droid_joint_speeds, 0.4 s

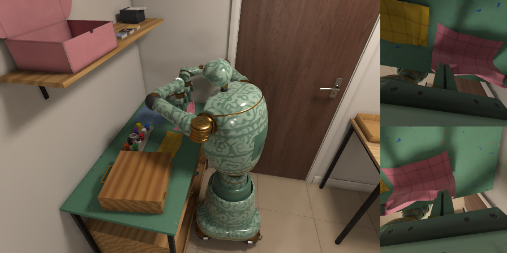R joints 112 43 -101 99 -115 112 -2, 502 -226 920, -14 -5 -99, 34 -94 0, 2. L joints 111 2 -98 87 137 -97 132, 442 -68 919, -14 -6 -99, 36 -93 0, 3. Torso joints 235. Base. Camera -358 926 1750, 48 -64 -60, -81 -59 -2

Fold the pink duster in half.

[-0.15, 0.06, -0.06, 0.13, -0.04, -0.07, 0.09, 1.00, -0.20, -0.01, -0.04, 0.06, -0.14, 0.17, -0.01, 0.95, 0.000, 0.000, 0.000, 0.000]
